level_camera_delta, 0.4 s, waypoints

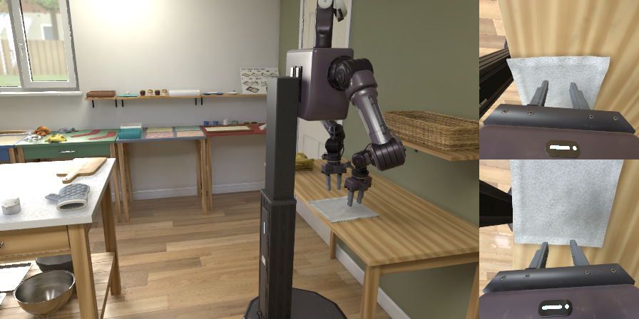R 505 597 1445, -2 99 16, 90 -5 43, 42. L 461 598 1629, 4 99 -13, 98 -1 20, 42. Base. Camera 676, 0 27 96, 100 0 0

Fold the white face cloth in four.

R510508505497527506500 L510507500500500501500 B500500500
